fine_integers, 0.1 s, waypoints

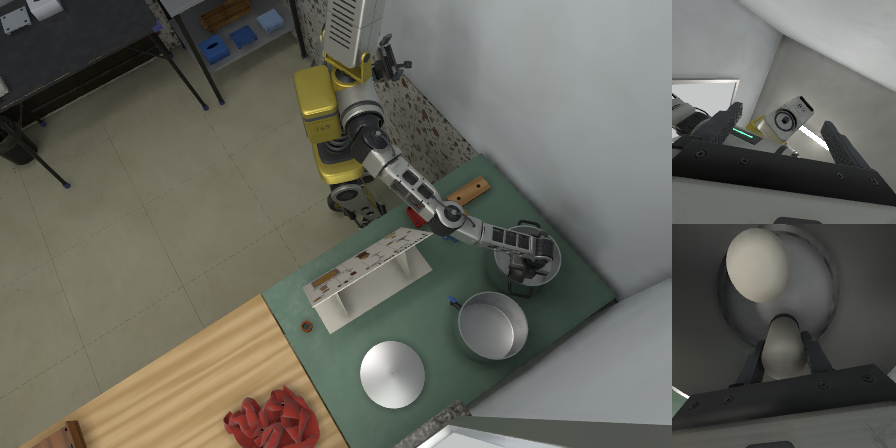R 452 -595 81, 0 0 -100, 89 -46 0, 47. L 219 149 366, 10 -47 88, -10 87 47, 110. Base. Camera -82 -913 1525, -1 40 -92, 97 -20 -10
45221,-59538,8052,26803,16375,-81,4732,21870,14903,36591,4909,721,1275,11000,0,0,0

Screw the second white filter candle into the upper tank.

45227,-59503,8023,30910,5663,58,3704,21875,14935,36564,4961,692,1237,11000,45,-17,-1
